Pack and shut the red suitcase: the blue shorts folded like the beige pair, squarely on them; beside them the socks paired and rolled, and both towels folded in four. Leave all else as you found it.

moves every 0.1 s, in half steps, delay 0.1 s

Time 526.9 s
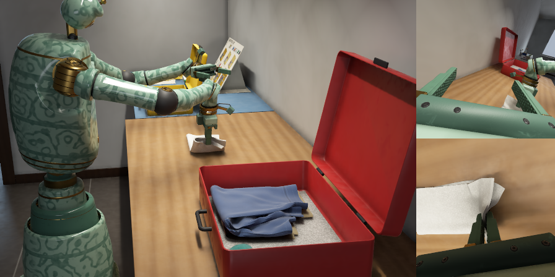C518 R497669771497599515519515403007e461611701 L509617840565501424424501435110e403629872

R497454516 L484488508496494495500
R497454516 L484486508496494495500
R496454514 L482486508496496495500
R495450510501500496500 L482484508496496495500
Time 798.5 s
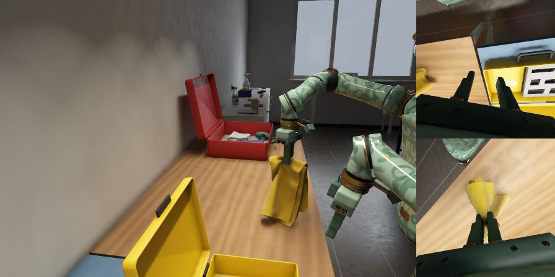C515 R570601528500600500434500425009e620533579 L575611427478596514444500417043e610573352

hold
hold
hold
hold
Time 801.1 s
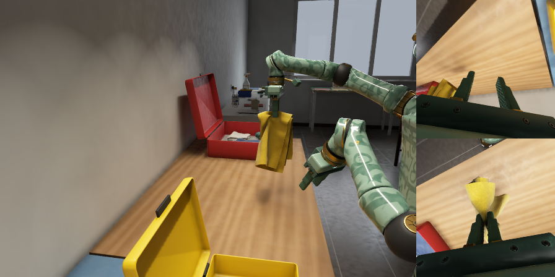C515 R567568583500600499463499407009e638529593 L573600474473583549412500452043e593586381

hold
L502498499
R500498497
hold
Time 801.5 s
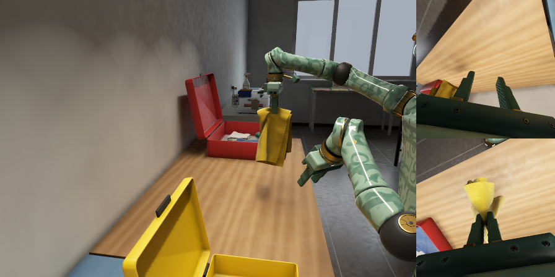C515 R567566586500600500465500406009e637528592 L572600477474582551411500454043e592587384

hold
hold
hold
L500500497
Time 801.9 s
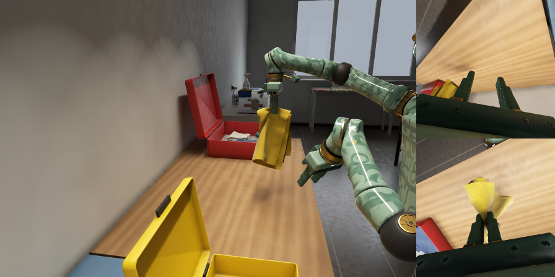C515 R567566586500600500465500406009e637528592 L572600477474582551411500454043e592587384

hold
hold
hold
hold
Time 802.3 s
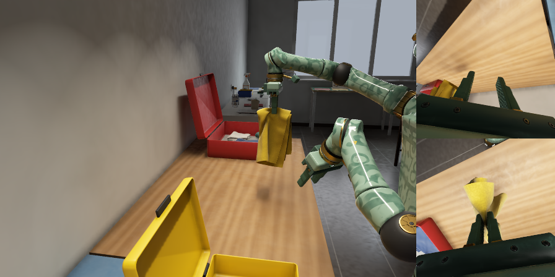C515 R567566586500600500465500406009e637528592 L572600476474582551411500454043e593587384

hold
hold
hold
B500497500
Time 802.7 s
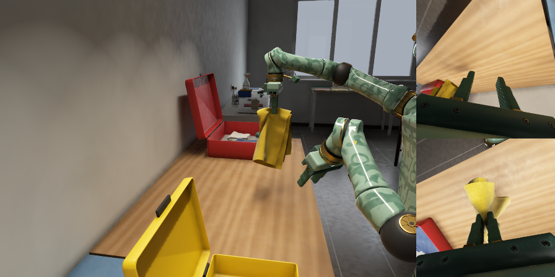C515 R567566586500600500465500406009e637528592 L572600476474582551411500454043e593587384

B501493500
B501489501
B502485501
B502481501
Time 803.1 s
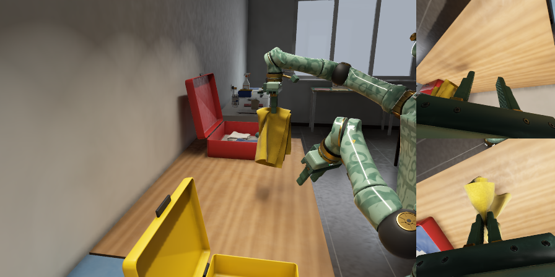C515 R567566589500600500465500406009e637528595 L572600480473582551411500454043e593587386

B502478501
L501498502 B503474502
B503471502
B503467502
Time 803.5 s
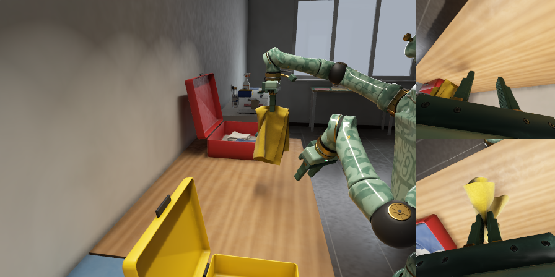C515 R567566599500600500465500406009e637528604 L573600489473582551411500454043e593587395

B504463502
B505460503
B505457503
R500498500500498500500 B504455503
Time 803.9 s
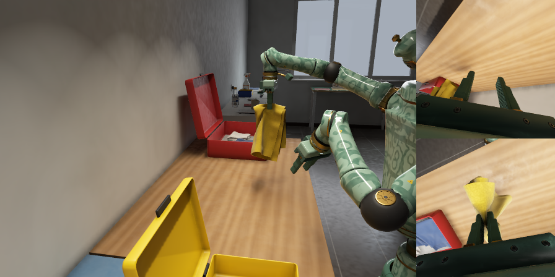C515 R567566614500600500466500406009e637528619 L573600505473582551412500453043e595587410

R503498500 B505452503
B506449503
B506446503
B506443503
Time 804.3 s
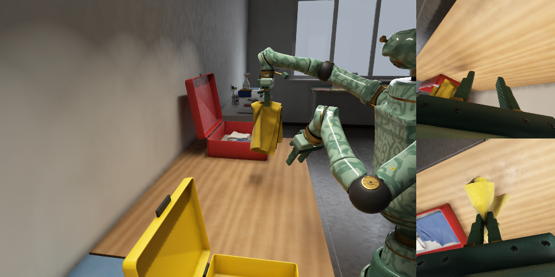C515 R567566635500600500467500405009e637528639 L574600525472582551412500452043e596587430

B506442504
B506441504
B506439504
B506437504
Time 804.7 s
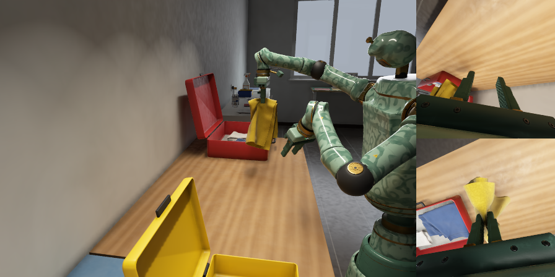C515 R566566659500600500468500405009e636528664 L575600549472582550413500451043e598587454

B507436504
B507435504
B507435504
B507434504
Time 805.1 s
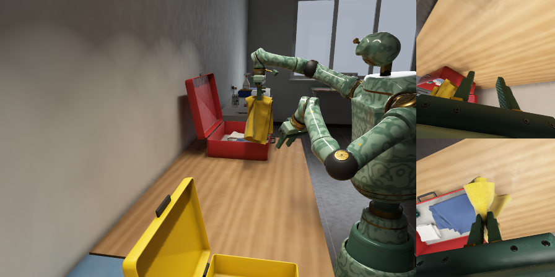C515 R565566685500600500470500405009e635528691 L575600576471582550413500450043e599587481

B507434504
B507434504
B507434504
B507434504
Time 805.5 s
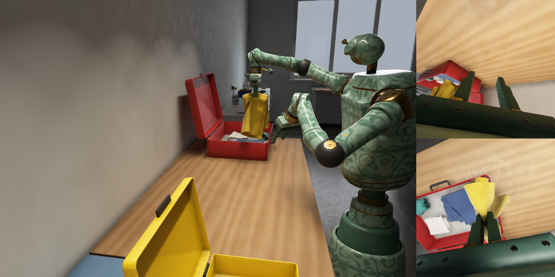C515 R564566713500600500471500404009e633528719 L575600603471582550414500449043e600587509

B507435504
B507437504
B507437504
B507438504
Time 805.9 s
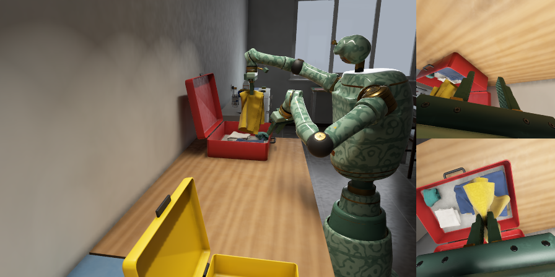C515 R562566739500600500472500404009e632528747 L574600630470582549415500448043e601587536

B506440503
B506442503
B506444504
B506446504
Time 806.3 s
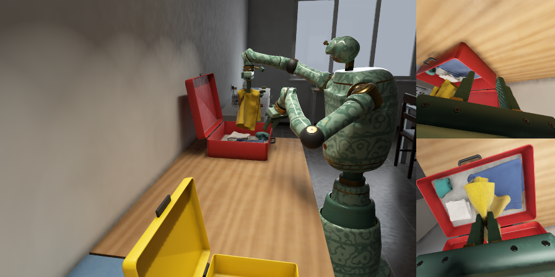C515 R560566764500600500473500404009e630528772 L574600655469582549415500447043e601587561

B505449503
B505452503
B505453503
B505456502
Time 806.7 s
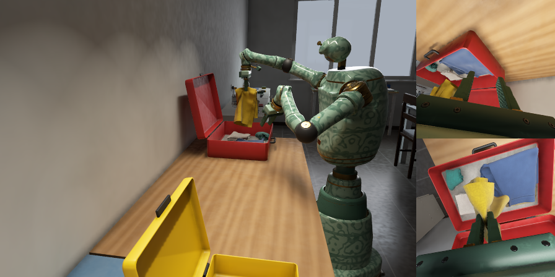C515 R558566784500600500474500403009e628528794 L573600675469582549416500446043e601587583

B504460502
B504463502
B503466502
B503470502
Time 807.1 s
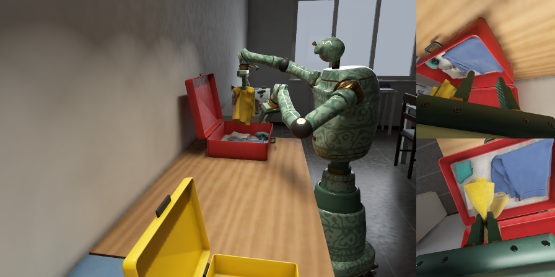C515 R557566801500600500474500403009e626528811 L572600692469582548416500446043e601587600

B503474502
B503477502
B502480501
B501484501
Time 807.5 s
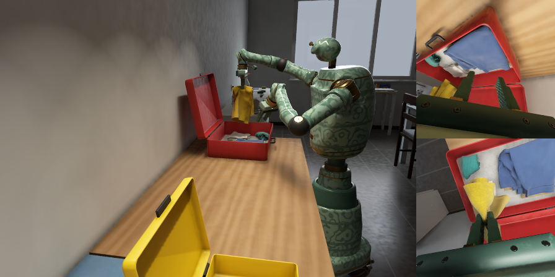C515 R555566811500600500475500403009e625528823 L572600702468582548416500445043e601587611

B501489501
B501493500
L500500497
hold
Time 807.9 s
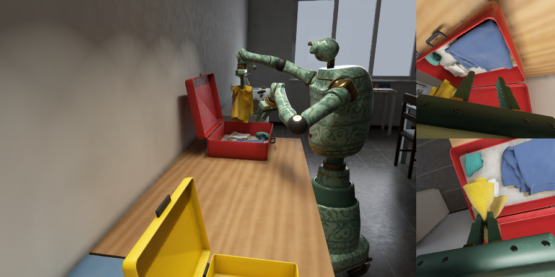C515 R555566815500600500475500403009e624528828 L571600706468582548416500445043e601587616

hold
hold
hold
hold
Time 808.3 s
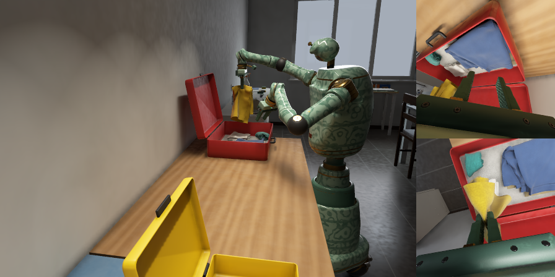C515 R555566815500600500475500403009e624528828 L571600706468582548416500445043e601587617

hold
hold
hold
hold
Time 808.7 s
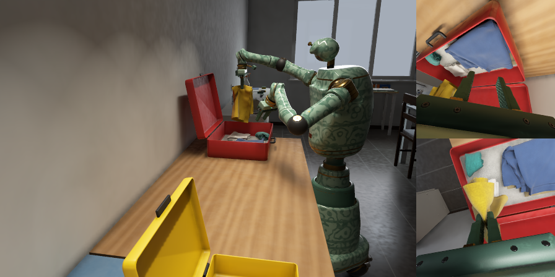C515 R555566815500600500475500403009e624528828 L572600706468582548416500445043e601587616

hold
hold
hold
hold
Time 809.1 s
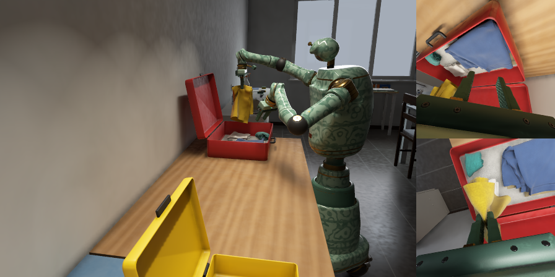C515 R555566815500600500475500403009e624528828 L571600706468582548416500445043e601587616

hold
hold
hold
hold
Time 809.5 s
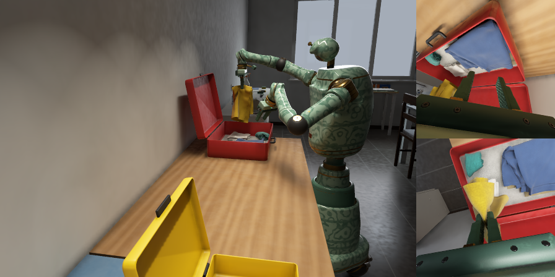C515 R555566815500600500475500403009e624528828 L571600706468582548416500445043e601587616

hold
hold
hold
hold
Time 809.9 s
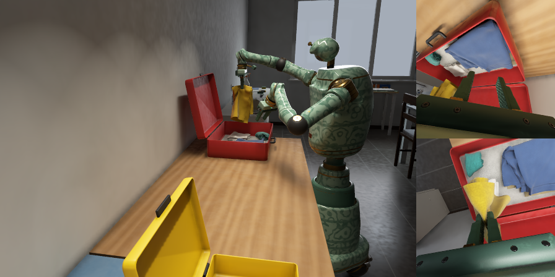C515 R555566815500600500475500403009e624528828 L571600706468582548416500445043e601587616

hold
hold
hold
hold
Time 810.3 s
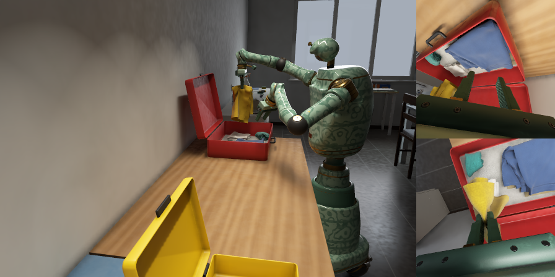C515 R555566815500600500475500403009e624528828 L571600706468582548416500445043e601587616

hold
hold
R505500532
R509502565
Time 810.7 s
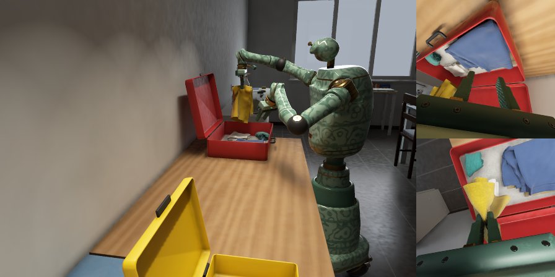C515 R555566815500600500475500403009e624528828 L571600706468582548416500445043e601587616

R510504582
R509504580
R509502578
R508502576
